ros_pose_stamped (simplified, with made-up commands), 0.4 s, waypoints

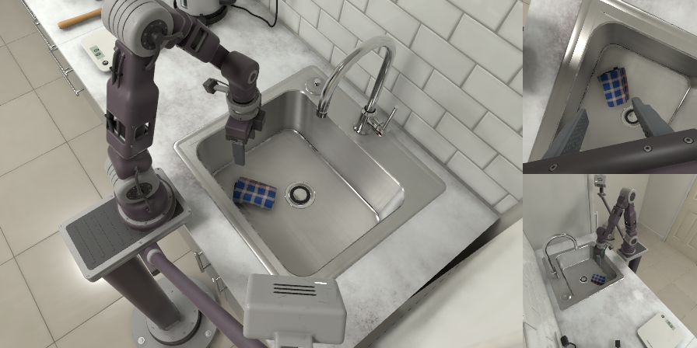R 372 -12 269, 0 0 -100, 81 59 0, 69. Camera 63 -467 1094, 31 39 -87, 80 -60 1
pose: {position: {x: 0.3723, y: -0.0119, z: 0.2685}, orientation: {x: 0.452, y: 0.892, z: -0.002, w: 0.000}}
gripper: {position: 0.0692}

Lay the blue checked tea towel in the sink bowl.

pose: {position: {x: 0.3713, y: -0.0119, z: 0.2714}, orientation: {x: 0.454, y: 0.891, z: 0.003, w: 0.000}}
